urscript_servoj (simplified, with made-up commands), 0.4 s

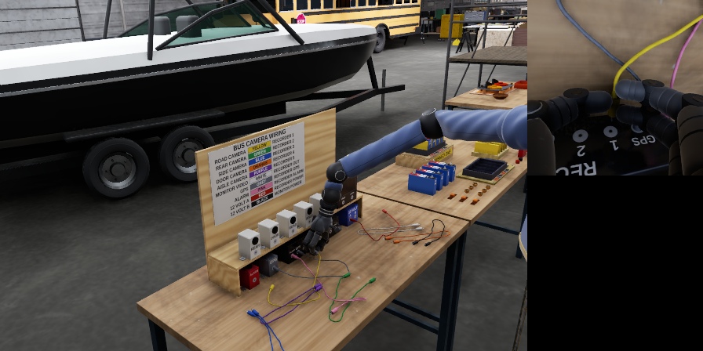R joints 72 61 -98 84 -49 -3 49, 822 -517 31, 26 16 -95, 43 87 26, 3, tips 0 -15 159, 15 9 160, -15 12 161. Torso joints 907. Base. Camera 553 1134 1012, 26 -90 -35, -97 -26 -5
servoj([1.2653, 1.0568, -1.7097, 1.4647, -0.8478, -0.0585, 0.8467])
rq_move(250)
set_thumb([0.000, -0.015, 0.159])
set_index([0.015, 0.009, 0.160])
set_middle([-0.015, 0.012, 0.161])
set_torso([0.907])
set_base([0.000, 0.000, 0.0000])

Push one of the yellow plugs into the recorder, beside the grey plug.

servoj([1.2641, 1.0534, -1.7094, 1.4618, -0.8471, -0.0595, 0.8473])
rq_move(255)
set_thumb([0.000, -0.001, 0.150])
set_index([0.015, -0.001, 0.154])
set_middle([-0.015, 0.000, 0.154])
set_base([0.000, 0.000, -0.0002])
